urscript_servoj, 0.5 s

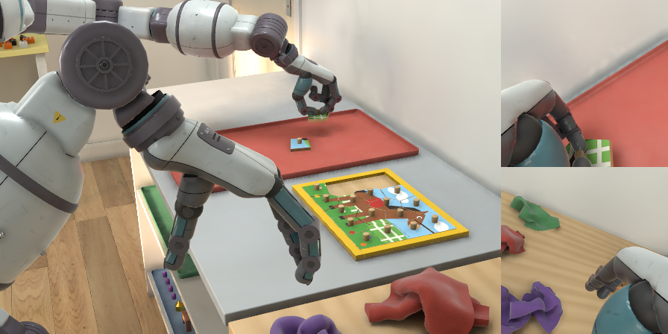R joints 63 54 -7 118 53 -98 27, 681 -397 263, 0 0 -100, 100 0 0, 119, tips 21 -14 152, 30 130 154, 6 130 155. L joints 58 73 -34 91 49 -57 46, 736 653 51, 2 1 -100, -89 -45 -2, 0, tips 24 -44 132, 27 -71 135, 9 -55 78. Torso joints 410. Base. Camera 787 -1025 654, -13 90 -41, 99 12 -4
servoj([1.0953, 0.9370, -0.1309, 2.0678, 0.9219, -1.7069, 0.4746]) # right
rq_move(0) # right
set_thumb([0.021, -0.014, 0.152]) # right
set_index([0.030, 0.130, 0.154]) # right
set_middle([0.006, 0.130, 0.155]) # right
servoj([1.0126, 1.2778, -0.5916, 1.5923, 0.8505, -0.9942, 0.8043]) # left
rq_move(255) # left
set_thumb([0.024, -0.044, 0.132]) # left
set_index([0.027, -0.071, 0.135]) # left
set_middle([0.009, -0.055, 0.078]) # left
set_torso([0.410])
set_base([0.000, 0.000, 0.0000])

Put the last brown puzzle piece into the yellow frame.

servoj([1.0965, 0.9369, -0.1310, 2.0677, 0.9223, -1.7075, 0.4746]) # right
servoj([1.0318, 1.2750, -0.6061, 1.5761, 1.1320, -0.8552, 0.3331]) # left
set_thumb([0.025, -0.051, 0.129]) # left
set_index([0.028, -0.063, 0.131]) # left
set_base([0.000, 0.000, 0.0001])
